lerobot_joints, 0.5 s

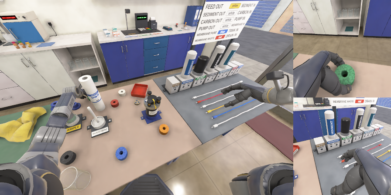R joints 96 75 -65 103 -91 70 -144, 452 -396 1141, 22 51 -84, 92 -39 0, 84, tips 15 -3 124, 23 96 125, 6 97 125, -10 40 66, -22 39 59. L joints 41 61 -48 33 38 -44 48, 704 480 900, 33 -33 -89, -60 -80 7, 55, tips 15 -10 125, 24 -80 126, 6 -81 126, -10 -40 66, -21 -39 60. Torso joints 630. Base. Head 0 46. Camera 114 0 1493, 70 0 -72, 0 -100 0
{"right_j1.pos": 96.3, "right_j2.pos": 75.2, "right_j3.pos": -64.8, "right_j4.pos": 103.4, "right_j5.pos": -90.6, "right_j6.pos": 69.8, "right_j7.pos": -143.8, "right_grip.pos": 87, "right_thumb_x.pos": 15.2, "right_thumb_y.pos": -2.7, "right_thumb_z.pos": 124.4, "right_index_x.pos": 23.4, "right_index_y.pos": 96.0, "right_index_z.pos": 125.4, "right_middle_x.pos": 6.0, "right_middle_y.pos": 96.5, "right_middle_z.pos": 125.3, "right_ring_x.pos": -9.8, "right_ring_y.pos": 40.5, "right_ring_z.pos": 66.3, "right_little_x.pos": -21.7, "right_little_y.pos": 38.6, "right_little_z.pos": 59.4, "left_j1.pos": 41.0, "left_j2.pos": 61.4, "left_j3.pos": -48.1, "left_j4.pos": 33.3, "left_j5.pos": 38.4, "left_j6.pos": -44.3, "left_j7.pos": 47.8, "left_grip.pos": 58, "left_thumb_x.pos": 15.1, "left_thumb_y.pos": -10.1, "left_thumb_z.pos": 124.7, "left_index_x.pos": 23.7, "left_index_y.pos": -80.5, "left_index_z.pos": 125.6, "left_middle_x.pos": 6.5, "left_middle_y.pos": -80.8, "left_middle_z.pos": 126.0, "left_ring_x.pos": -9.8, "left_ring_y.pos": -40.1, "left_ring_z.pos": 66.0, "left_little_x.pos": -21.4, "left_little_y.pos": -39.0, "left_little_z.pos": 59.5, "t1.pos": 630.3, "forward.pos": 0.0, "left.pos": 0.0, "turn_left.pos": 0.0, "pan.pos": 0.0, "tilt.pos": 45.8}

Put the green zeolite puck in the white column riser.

{"right_j1.pos": 96.4, "right_j2.pos": 75.2, "right_j3.pos": -64.8, "right_j4.pos": 103.5, "right_j5.pos": -90.5, "right_j6.pos": 69.8, "right_j7.pos": -143.8, "right_grip.pos": 87, "right_thumb_x.pos": 15.2, "right_thumb_y.pos": -2.6, "right_thumb_z.pos": 124.7, "right_index_x.pos": 23.7, "right_index_y.pos": 96.1, "right_index_z.pos": 125.5, "right_middle_x.pos": 6.1, "right_middle_y.pos": 96.9, "right_middle_z.pos": 125.3, "right_ring_x.pos": -9.9, "right_ring_y.pos": 40.6, "right_ring_z.pos": 66.3, "right_little_x.pos": -21.5, "right_little_y.pos": 38.6, "right_little_z.pos": 59.2, "left_j1.pos": 43.6, "left_j2.pos": 63.2, "left_j3.pos": -48.2, "left_j4.pos": 39.5, "left_j5.pos": 38.5, "left_j6.pos": -50.9, "left_j7.pos": 49.1, "left_grip.pos": 40, "left_thumb_x.pos": 16.2, "left_thumb_y.pos": -34.7, "left_thumb_z.pos": 121.2, "left_index_x.pos": 22.5, "left_index_y.pos": -68.8, "left_index_z.pos": 124.3, "left_middle_x.pos": 5.5, "left_middle_y.pos": -67.9, "left_middle_z.pos": 122.9, "left_ring_x.pos": -9.8, "left_ring_y.pos": -40.1, "left_ring_z.pos": 61.9, "left_little_x.pos": -20.4, "left_little_y.pos": -39.5, "left_little_z.pos": 55.7, "t1.pos": 630.2, "forward.pos": 0.0, "left.pos": -0.1, "turn_left.pos": 0.0, "pan.pos": 0.0, "tilt.pos": 45.8}
